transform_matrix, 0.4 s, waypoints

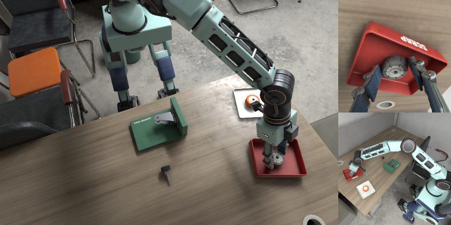R 694 349 30, 37 19 -91, -45 89 0, 57. Base. Camera 798 1 693, -47 8 -88, 25 97 -5
matrix: -0.809 -0.453 0.375 0.694 -0.411 0.892 0.190 0.349 -0.420 -0.001 -0.907 0.030; gripper: 0.057
base: 0.000 0.000 0.000

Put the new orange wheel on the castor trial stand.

matrix: -0.809 -0.453 0.373 0.695 -0.412 0.891 0.189 0.349 -0.419 -0.001 -0.908 0.045; gripper: 0.061
